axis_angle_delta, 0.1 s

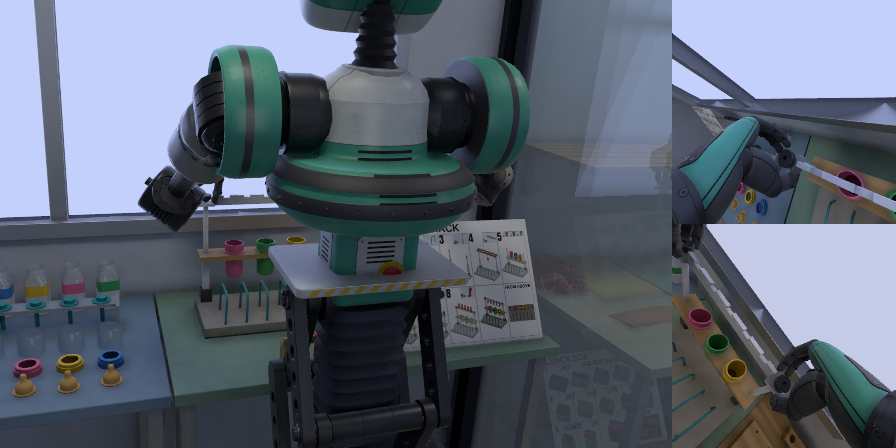R 569 -125 293, 0 -2 -100, 92 39 -1, 36, tips 14 22 124, 24 73 126, 6 72 126, -9 40 63, -22 39 57. L 569 175 290, -1 -2 -100, -68 -73 2, 36, tips 15 -21 124, 24 -72 126, 6 -72 125, -10 -40 62, -22 -40 56. Base. Camera -944 391 724, 89 -33 -31, -32 -94 6

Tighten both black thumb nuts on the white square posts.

right position: 0.1 0.0 0.1; rotation: 0.08 -0.01 1.00 5.4; gripper: 3.1; thumb: 0.1 0.4 0.0; index: 0.0 -0.4 0.0; middle: 0.0 -0.3 0.0; ring: -0.1 0.1 0.3; little: 0.1 0.0 0.3
left position: 0.0 -0.1 0.1; rotation: 0.08 0.00 1.00 6.0; gripper: 3.2; thumb: 0.0 -0.3 0.0; index: 0.0 0.3 0.0; middle: 0.0 0.2 0.0; ring: 0.0 0.0 0.4; little: 0.0 0.1 0.3
base: 0.0 0.0 0.0
